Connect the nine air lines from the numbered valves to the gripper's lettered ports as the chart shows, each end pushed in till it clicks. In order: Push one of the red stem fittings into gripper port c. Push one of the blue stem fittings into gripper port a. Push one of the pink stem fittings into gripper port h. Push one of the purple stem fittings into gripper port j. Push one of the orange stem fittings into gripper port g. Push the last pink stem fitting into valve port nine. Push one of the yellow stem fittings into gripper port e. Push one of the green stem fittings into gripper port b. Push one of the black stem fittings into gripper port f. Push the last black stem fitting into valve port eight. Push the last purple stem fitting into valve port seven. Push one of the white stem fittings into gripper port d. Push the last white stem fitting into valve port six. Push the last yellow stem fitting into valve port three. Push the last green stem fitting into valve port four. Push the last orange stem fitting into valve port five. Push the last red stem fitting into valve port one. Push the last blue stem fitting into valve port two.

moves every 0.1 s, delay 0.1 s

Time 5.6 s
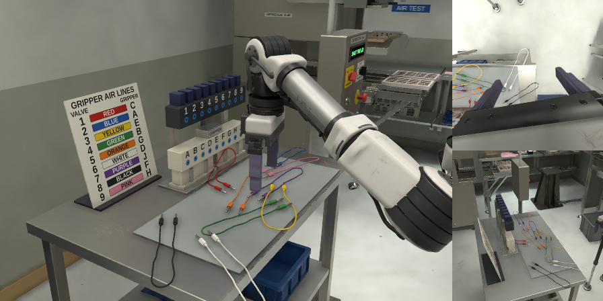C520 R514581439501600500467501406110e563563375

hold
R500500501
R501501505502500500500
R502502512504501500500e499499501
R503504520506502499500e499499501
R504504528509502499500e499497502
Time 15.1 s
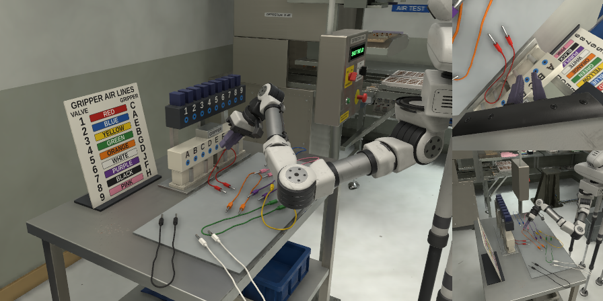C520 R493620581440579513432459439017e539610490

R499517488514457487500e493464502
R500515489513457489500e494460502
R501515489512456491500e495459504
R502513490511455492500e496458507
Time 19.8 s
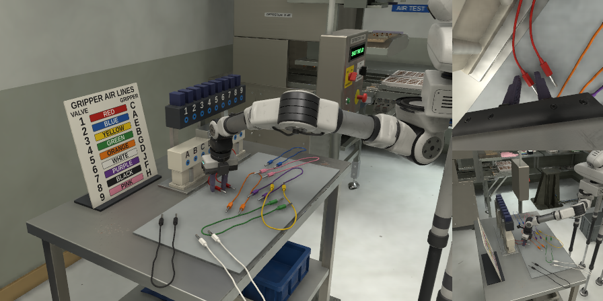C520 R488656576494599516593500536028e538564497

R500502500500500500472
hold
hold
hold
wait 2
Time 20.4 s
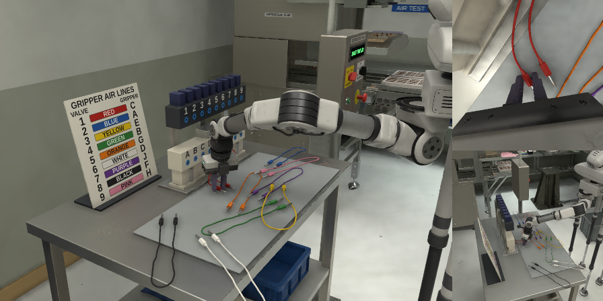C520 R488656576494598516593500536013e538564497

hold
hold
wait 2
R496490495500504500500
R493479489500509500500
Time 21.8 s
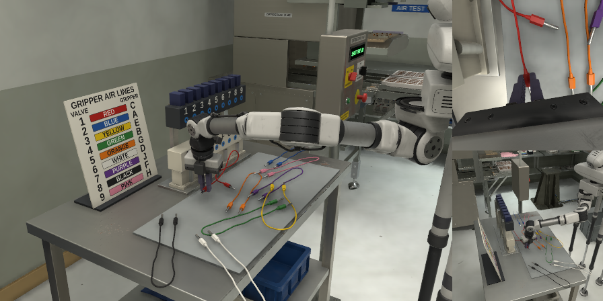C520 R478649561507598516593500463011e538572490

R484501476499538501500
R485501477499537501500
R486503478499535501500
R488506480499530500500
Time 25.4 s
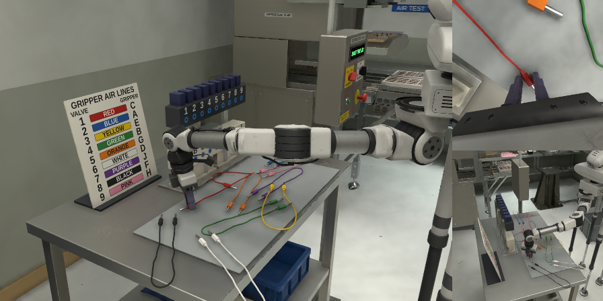C520 R469654546516599506534500406023e535582495

R509463511499486501500e505475495
R514473518499477502500e506476492
R518486523499469503500e507477491
R521495528498465502500
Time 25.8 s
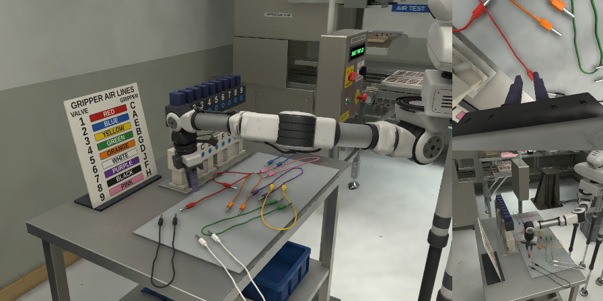C520 R471640550513599507550500413023e537573493

R522497528498464502500
R522498529497464502500
R522498528497463502503e503479509
R522499528497463501500e501484512
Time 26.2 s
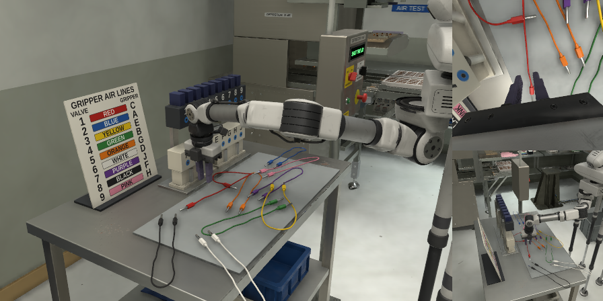C520 R480639561505600508585500447023e539566492

R521499527497464500504e499492512
R521502527497465500500
R520505527497466499500
R519512525497468499500
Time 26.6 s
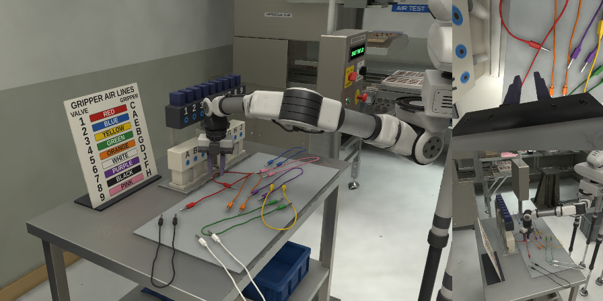C520 R488639572500600504600500494027e539561497

R519518524498471499500e502479532
R516523519499478499500e511460544
R510521513500485500500e515456548
R503512505500492500500e511474531
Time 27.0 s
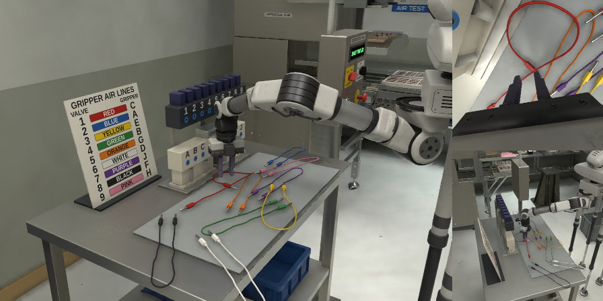C520 R495646581500600500594500533027e540553510

R500504501
hold
hold
R501500500500500500500
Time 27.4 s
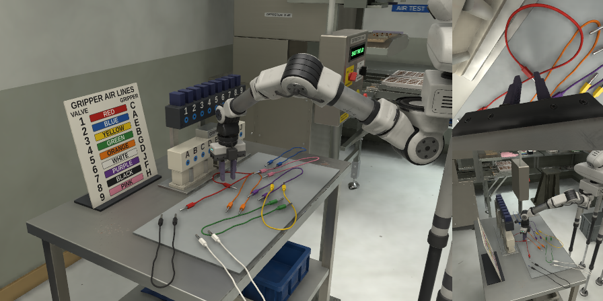C520 R496648582500600500592500540027e543546518

hold
R500500500
R499503501
R497509503
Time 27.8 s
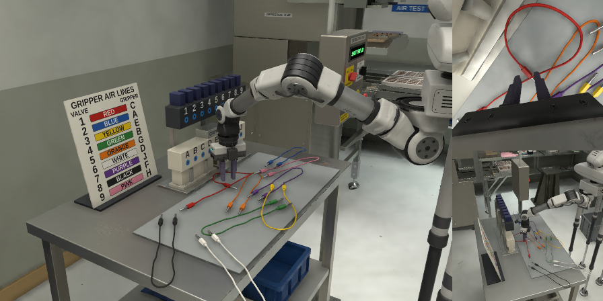C520 R496649582500600500592500540027e543546518

R496513503
R497514503
R498513501
R499513501e497506505
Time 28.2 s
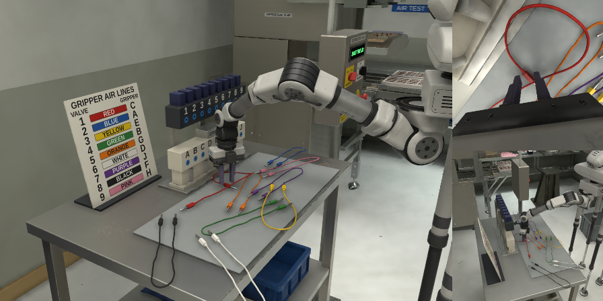C520 R495653583500600500592500540027e541550519

R499510500e499502504
hold
hold
hold
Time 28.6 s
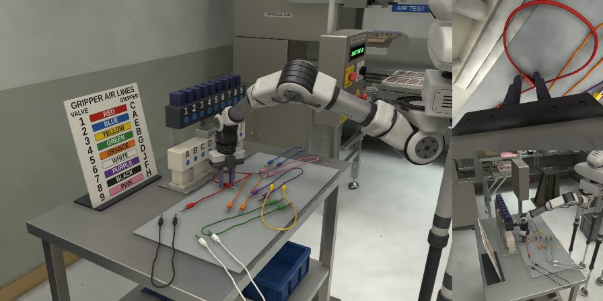C520 R495656583500600500592500540027e540551520

R500503500500500500473
hold
hold
hold
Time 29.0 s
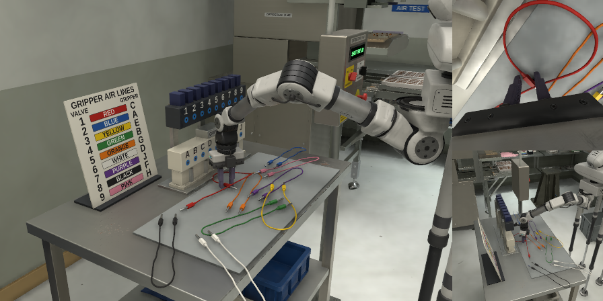C520 R495656583500600500592500540027e540551520

hold
hold
hold
hold
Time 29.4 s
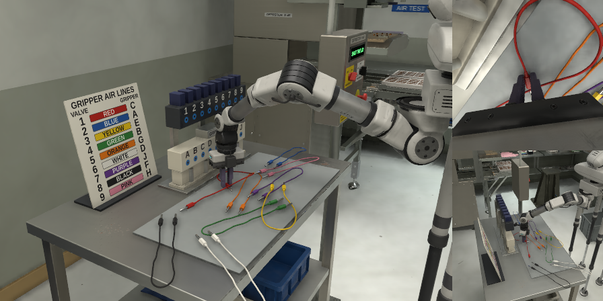C520 R495656583500600500592500540013e540551521

hold
hold
hold
R500495500500506500500e499502493
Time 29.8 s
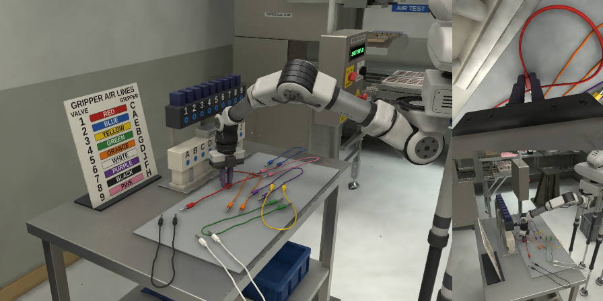C520 R495656583500600500592500540013e540551520

R500488499500513500500e498505486
R499487499500521500500e494515478
R499493498500528500500e491525475
R498498498500532500500e489532476
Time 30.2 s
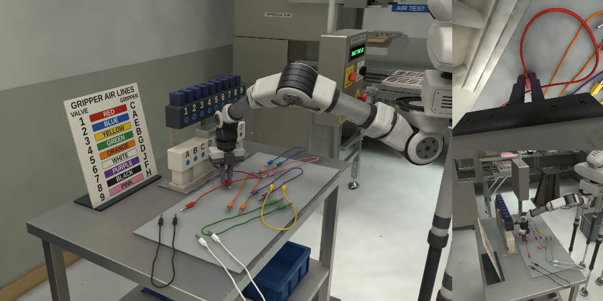C520 R495653583500600500597500525013e539553516

R498500498500534501500
R498500499500535501500
R499500499500535501500
R499500499500535500500
